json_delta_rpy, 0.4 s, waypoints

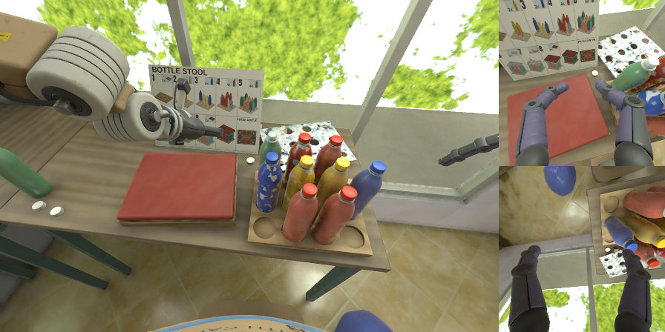R 331 -405 1127, 14 -5 -99, 29 96 0, 126, tips 0 -74 146, 0 74 147. L 495 127 1060, 71 -21 -67, -25 -97 4, 42, tips 0 29 146, 0 -29 147. Base. Head 2 49. Camera 97 2 1394, 65 3 -76, 4 -100 0

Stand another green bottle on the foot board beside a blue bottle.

{"right": {"position": {"x": 0.0, "y": 0.3, "z": 0.0}, "rotation": {"roll": -0.1, "pitch": 0.0, "yaw": 0.0}, "thumb": {"thumb_x": 0.0, "thumb_y": 0.1, "thumb_z": 0.0}, "index": {"index_x": 0.0, "index_y": -0.1, "index_z": 0.0}}, "left": {"position": {"x": -6.7, "y": 102.1, "z": 0.2}, "rotation": {"roll": 1.0, "pitch": 3.0, "yaw": 12.1}, "thumb": {"thumb_x": 0.0, "thumb_y": -0.8, "thumb_z": 0.2}, "index": {"index_x": 0.0, "index_y": 0.2, "index_z": -0.1}}, "base": {"forward": -0.1, "left": 0.0, "turn_left": 0.0}}
